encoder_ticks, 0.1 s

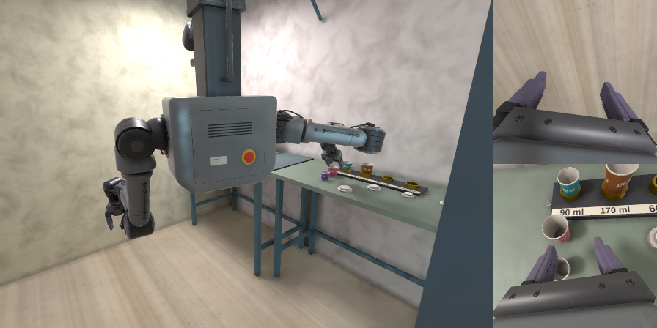R joints 102 126 -104 111 -56 -40 -51, 237 -768 898, 27 -63 -73, -92 -39 0, 64. L joints 13 3 5 88 36 -99 129, 500 332 676, 7 -6 -100, -19 -98 4, 94. Torso joints 326. Base. Camera -745 277 1299, 86 -43 -28, -45 -89 -1
3214,3482,866,3315,1405,1587,1463,64,2195,2081,2106,3051,2452,919,3512,94,326,0,0,2048

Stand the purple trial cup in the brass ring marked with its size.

3217,3473,841,3380,1378,1557,1524,64,2194,2080,2106,3050,2452,920,3512,94,327,0,0,2048
